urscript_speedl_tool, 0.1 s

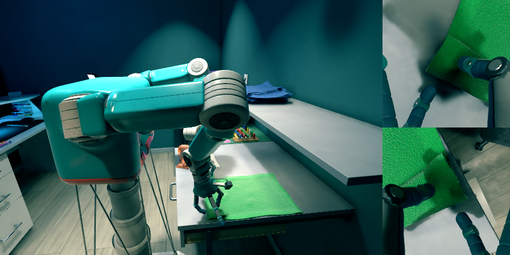R 52 507 578, 21 98 2, -92 21 -32, 38, tips 0 -26 123, 96 0 108, 0 26 123, -96 0 109. L 47 508 791, 22 98 1, 95 -21 -24, 38, tips 0 26 123, 92 0 112, 0 -26 123, -96 0 108. Base. Camera 1298, -1 33 94, 100 3 0

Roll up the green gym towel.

speedl(in_tool([0.001, 0.000, 0.053, -0.05, 0.00, 0.00]), a=5) # right
rq_move(178) # right
set_thumb([0.000, 0.000, 0.000]) # right
set_index([0.000, 0.000, 0.000]) # right
set_middle([0.000, 0.000, 0.000]) # right
set_ring([0.000, 0.000, 0.000]) # right
speedl(in_tool([0.000, 0.000, 0.054, 0.07, -0.05, 0.00]), a=5) # left
rq_move(178) # left
set_thumb([0.000, 0.000, 0.000]) # left
set_index([0.000, 0.000, 0.000]) # left
set_middle([0.000, 0.000, 0.000]) # left
set_ring([0.000, 0.000, 0.000]) # left
set_base([0.000, 0.000, 0.00])
